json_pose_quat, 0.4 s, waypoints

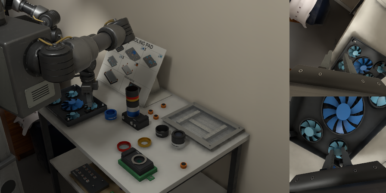R 434 8 47, 0 0 -100, 82 57 0, 24. L 485 280 112, 0 0 -100, 6 -100 0, 35. Base. Camera -580 -1102 929, 69 53 -50, 60 -80 -3
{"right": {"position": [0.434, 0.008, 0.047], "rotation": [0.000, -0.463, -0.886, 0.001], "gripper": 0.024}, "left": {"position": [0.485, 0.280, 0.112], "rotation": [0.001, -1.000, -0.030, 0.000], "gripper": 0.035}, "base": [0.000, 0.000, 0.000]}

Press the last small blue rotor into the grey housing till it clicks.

{"right": {"position": [0.434, 0.008, 0.026], "rotation": [0.002, -0.466, -0.885, -0.001], "gripper": 0.000}, "left": {"rotation": [0.001, -1.000, -0.029, 0.002]}}
